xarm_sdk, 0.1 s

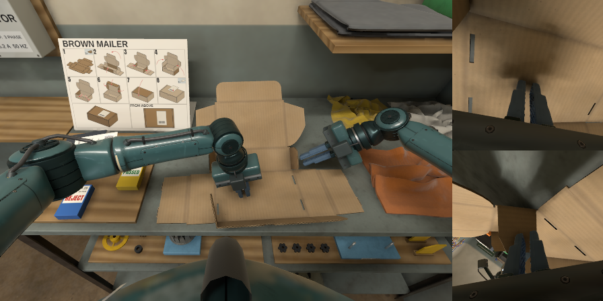R 513 -222 66, 7 76 -65, -55 -51 -66, 9. L 438 -48 16, 1 -24 -97, 6 -97 24, 9. Base. Head 0 46. Camera 108 0 514, 70 0 -72, 0 -100 0
right.set_servo_cartesian([513.2, -222.4, 66.3, -134.4, 22.7, -25.9])
right.set_gripper_position(68)
left.set_servo_cartesian([438.1, -47.7, 16.4, 166.1, 0.3, 3.6])
left.set_gripper_position(66)
base.move(0.0, 0.0, 0.0)
head.move(0.0, 45.8)

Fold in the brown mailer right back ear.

right.set_servo_cartesian([476.5, -260.2, 63.6, -134.3, 23.0, -25.7])
right.set_gripper_position(73)
left.set_servo_cartesian([438.2, -46.8, 6.6, 166.0, 0.6, 3.6])
left.set_gripper_position(73)
head.move(0.1, 45.7)
